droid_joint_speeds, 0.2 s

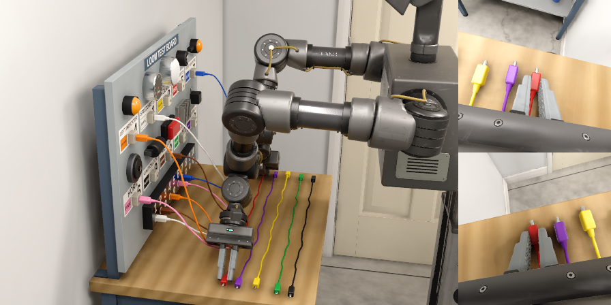R joints 97 0 -146 99 -75 4 95, 467 -302 16, -2 -67 -74, -100 3 0, 13. L joints 97 1 -147 97 -75 2 90, 485 312 16, 2 67 -74, 100 -3 0, 13. Torso joints 735. Base. Camera 255 1610 890, 16 -91 -39, -99 -17 0

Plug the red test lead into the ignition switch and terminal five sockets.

[0.09, 0.00, 0.06, 0.11, -0.05, 0.04, 0.05, 1.00, 0.09, 0.01, 0.06, 0.15, -0.05, 0.03, 0.08, 1.00, 0.001, 0.000, 0.000, 0.00]
